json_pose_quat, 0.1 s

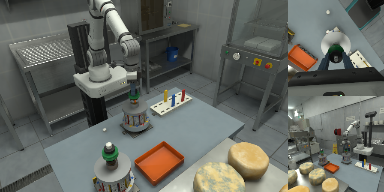R 548 -63 241, -1 0 -100, -77 63 0, 38. Base. Camera 1273 -574 777, -66 52 -54, 64 77 -4
{"arm": {"position": [0.548, -0.063, 0.241], "rotation": [0.003, 0.428, -0.904, -0.001], "gripper": 0.038}, "base": [0.000, 0.000, 0.000]}

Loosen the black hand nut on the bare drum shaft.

{"arm": {"rotation": [0.000, 0.633, -0.774, -0.004], "gripper": 0.028}}
